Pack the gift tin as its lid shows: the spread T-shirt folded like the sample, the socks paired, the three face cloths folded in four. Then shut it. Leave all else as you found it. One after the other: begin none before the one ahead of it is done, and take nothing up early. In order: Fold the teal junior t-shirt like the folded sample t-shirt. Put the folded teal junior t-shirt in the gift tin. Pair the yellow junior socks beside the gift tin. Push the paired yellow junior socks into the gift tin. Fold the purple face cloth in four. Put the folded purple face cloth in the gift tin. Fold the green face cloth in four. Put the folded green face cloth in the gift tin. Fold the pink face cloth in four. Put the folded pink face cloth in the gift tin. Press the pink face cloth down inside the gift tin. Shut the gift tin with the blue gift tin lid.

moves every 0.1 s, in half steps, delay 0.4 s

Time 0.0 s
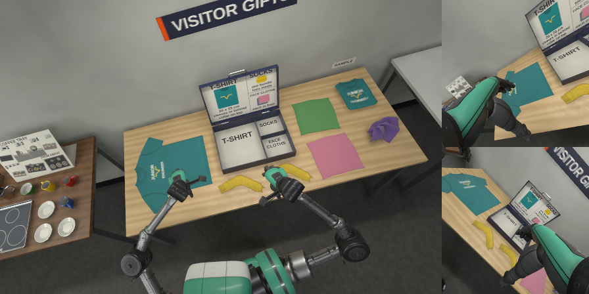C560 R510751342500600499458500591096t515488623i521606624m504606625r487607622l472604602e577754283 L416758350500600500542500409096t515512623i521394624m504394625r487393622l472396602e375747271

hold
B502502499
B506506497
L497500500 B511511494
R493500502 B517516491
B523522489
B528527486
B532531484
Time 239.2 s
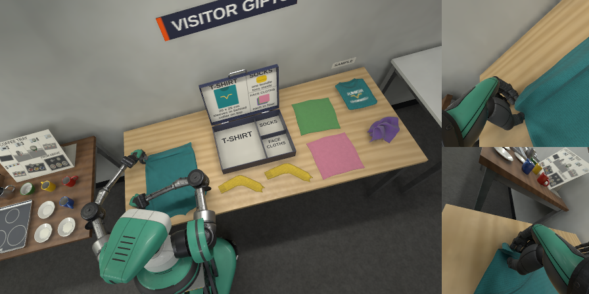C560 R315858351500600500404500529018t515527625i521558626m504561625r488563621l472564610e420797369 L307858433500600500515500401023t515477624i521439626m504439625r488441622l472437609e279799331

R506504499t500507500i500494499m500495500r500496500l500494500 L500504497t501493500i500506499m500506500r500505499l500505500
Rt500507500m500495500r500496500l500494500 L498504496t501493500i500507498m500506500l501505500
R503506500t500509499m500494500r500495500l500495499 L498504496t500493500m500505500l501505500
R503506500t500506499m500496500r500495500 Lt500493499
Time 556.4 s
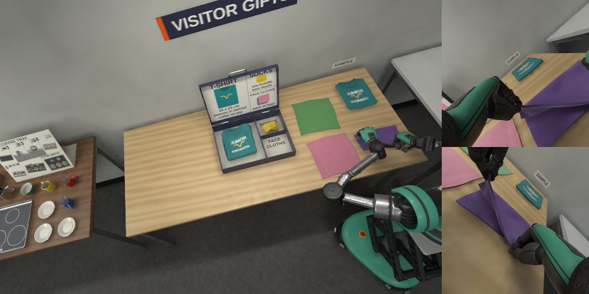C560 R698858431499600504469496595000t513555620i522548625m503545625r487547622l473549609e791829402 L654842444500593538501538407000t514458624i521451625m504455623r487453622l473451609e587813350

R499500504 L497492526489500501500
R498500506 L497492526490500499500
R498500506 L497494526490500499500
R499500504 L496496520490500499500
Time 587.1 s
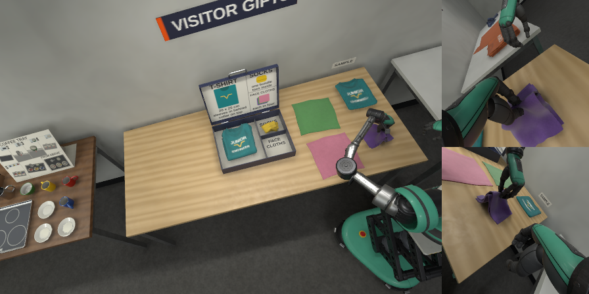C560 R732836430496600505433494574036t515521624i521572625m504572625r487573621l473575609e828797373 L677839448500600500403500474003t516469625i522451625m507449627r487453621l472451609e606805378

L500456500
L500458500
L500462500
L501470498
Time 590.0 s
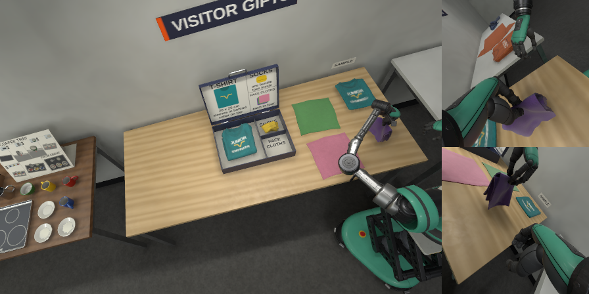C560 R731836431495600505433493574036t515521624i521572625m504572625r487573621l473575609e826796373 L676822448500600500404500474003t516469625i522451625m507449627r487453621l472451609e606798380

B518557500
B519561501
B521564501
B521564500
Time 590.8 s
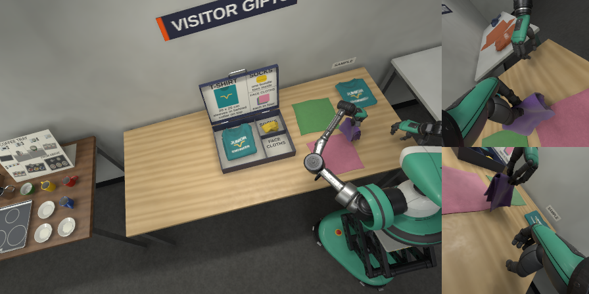C560 R685835435496600505433493574036t515521624i521572625m504572625r487573621l473575609e781796377 L629822452500600500404500474003t516469625i522451625m507449627r487453621l472451609e560798384

B511535501
B508524500
B504513500
hold
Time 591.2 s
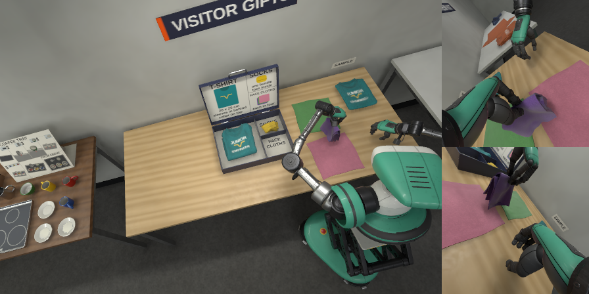C560 R661835437496600505433493574036t515521624i521572625m504572625r487573621l473575609e758796380 L606822454500600500404500474003t516469625i522451625m507449627r487453621l472451609e537798386

hold
hold
hold
hold
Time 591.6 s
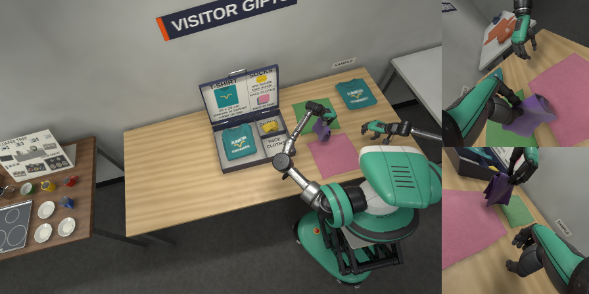C560 R654835437496600505433493574036t515521624i521572625m504572625r487573621l473575609e750796380 L599822455500600500404500473003t516469625i522451625m507449627r487453621l472451609e530798386

hold
hold
hold
hold
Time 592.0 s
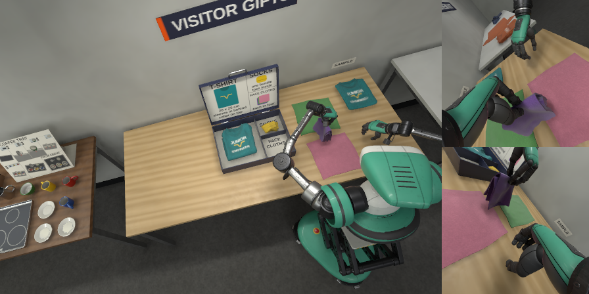C560 R655835437496600505433493574036t515521624i521572625m504572625r487573621l473575609e750796380 L599822455500600500404500474003t516469625i522451625m507449627r487453621l472451609e530798386

hold
hold
hold
R493496499 L493492496500496500500
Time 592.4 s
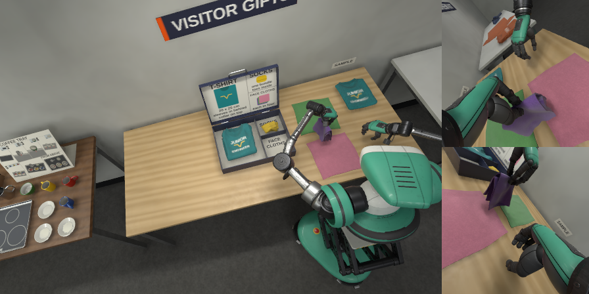C560 R655835437495600505433493574036t515521624i521572625m504572625r487573621l473575609e751796380 L599822455500600500404500474003t516469625i522451625m507449627r487453621l472451609e530798386

R483494499500498500500 L484484494500490500500
R473490498500496500500 L474472491500484500500
R469486497500496500500 L465466489500480500500
R463484498500496500500 L461462488500478500500
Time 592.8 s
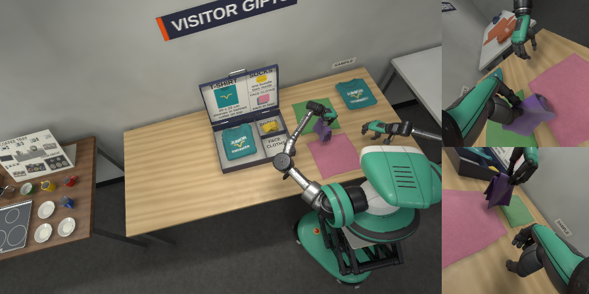C560 R654835437496600505433493574036t515521624i521572625m504572625r487573621l473575609e750797381 L599822455500600500404500472003t516469625i522451625m507449627r487453621l472451609e530797386

R457484498500494500500 L456460487500474500500
R457486498500494500500 L453462487500474500500
R457488498500494500500 L455468486500474500500
R457490498500494500500 L455474486500472500500
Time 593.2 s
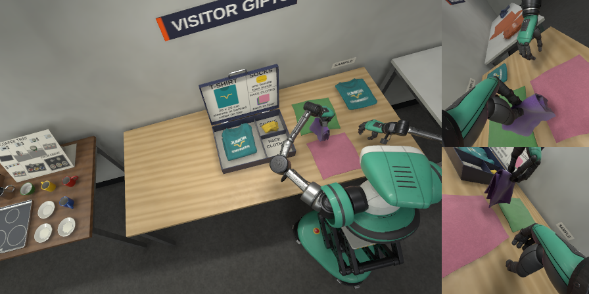C560 R648833437495600505431493572036t515521624i521572625m504572625r487573621l473575609e746803388 L592815452500600500409500460003t516469625i522451625m507449627r487453621l472451609e524795381

R459490499500494500500 L456480487500472500500
R459492499500494500500 L456488487499474502500e474488465
R459494499502494501500 L456494487499474502500e474490463
R462494502502494501500 L458494488500474500500t505464485
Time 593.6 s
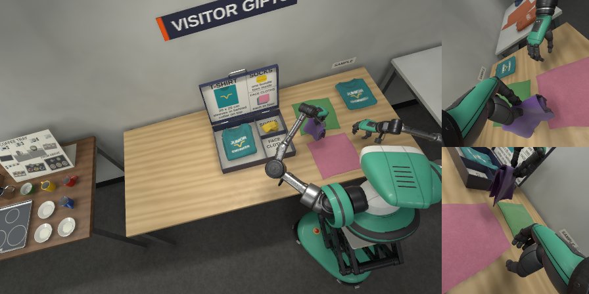C560 R639830437495600505427493568036t515521624i521572625m504572625r487573621l473575609e738810398 L582808450500600500419500442003t515469625i522452625m507449627r487453621l472451609e518792375

R463494500499494502500 L458496488500472500500
R463494500500494500500 L458498488500472500500
R463494500502494501500 L458498488500474500500
R465496502502492501500 L459496487500474500500
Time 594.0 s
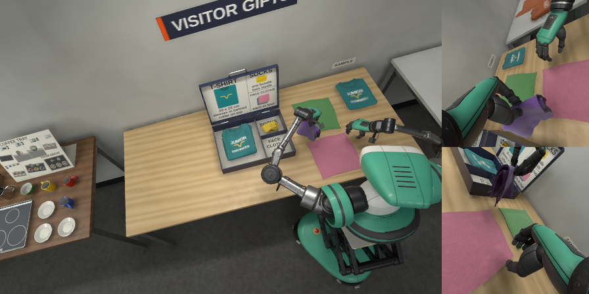C560 R630829437495600505424493565036t515521624i521572625m504572625r487573621l473575609e730813405 L573806447500600500431500427003t514468625i522452625m507448627r487453621l472451609e513791367

R465496502502492501500 L459496487498472499500
R465496502500494500500 L458498488499472502500
R465496502500494500500 L458498488499474502500
R462496502502494501500 L458498488500474500500
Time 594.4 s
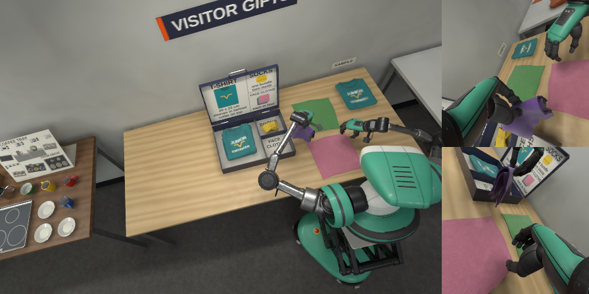C560 R622828437494600505421492561036t515521624i521572625m504572625r487573621l473575609e723815410 L564806445500600500447500415003t513468625i522452625m507448628r487453622l472451609e509791360

R460498501500494503500 L458498488500474500500
R459498502500492503500e469498516 L459498487500472500500
R459496502502492501500 L459498489500472500500t507464485
R459498502500492500500 L458500488500474500500
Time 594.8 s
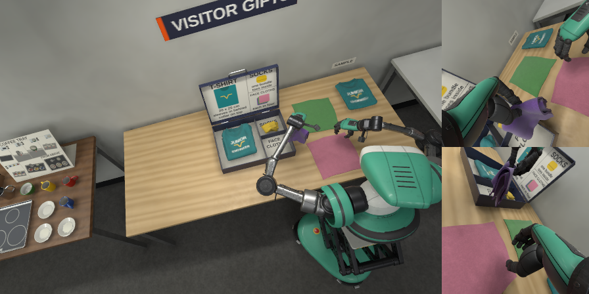C560 R614827438494600505418492557036t515521624i521572625m504572625r487573621l473575609e715816414 L555806442500600500465500406003t512468625i522452625m508448628r487453622l472451609e506790354

R456500503500492500500 L456502487499474502500
R452500504502492501500 L456504487499472502500
R451498506502492501500 L456506490500472500500
R449498505500492500500 L456510490500474500500
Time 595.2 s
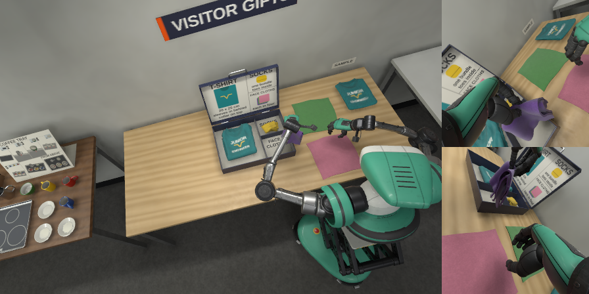C560 R606827438493600504415492553036t515521624i521572625m504572625r487573621l473575609e708816417 L546806440500600500485500401002t511468625i522453625m508447628r487452622l472451609e504790348

R449500505500492500500 L458510488500474500500
R453500503500494503500 L461510488500476500500i497516492
R462500502500494503500 L468508492500480500500
R472498503 L477506494500486500500
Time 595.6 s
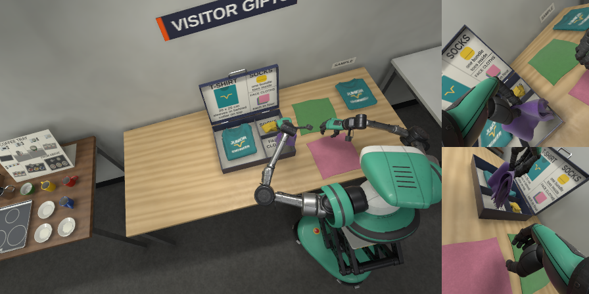C560 R595827439493600504412492547036t515521624i521572625m504572625r487573621l473575609e698815420 L537807437500600500505500400002t510467625i522453625m508447628r487452622l472451609e503790342

R480498502500496500500 L485504496499490502500
L493502496
R497500500 L498500499500498500500t510465485
hold
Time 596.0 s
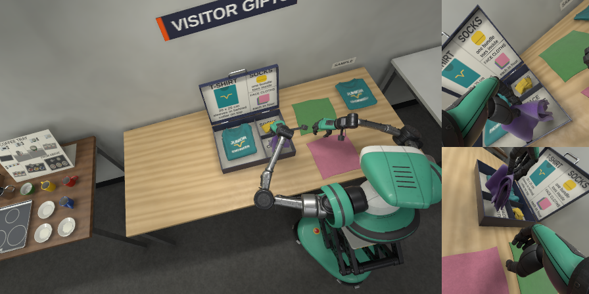C560 R587827440492600504410491544036t515521624i521572625m504572625r487573621l473575609e691815422 L530809435500600500519500402002t508467624i521453625m508447628r487452622l472451609e502791338

L500498500
hold
hold
hold
